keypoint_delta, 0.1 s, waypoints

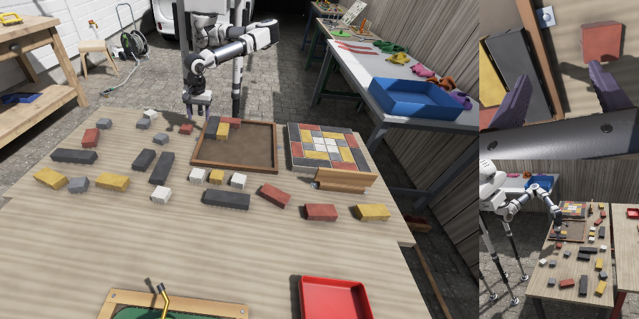R -145 525 832, -1 100 0, -100 -1 9, 64. Base. Camera 1405, 4 68 74, 100 -6 0

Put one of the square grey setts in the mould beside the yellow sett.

R349500515499500498500500499 B500500500
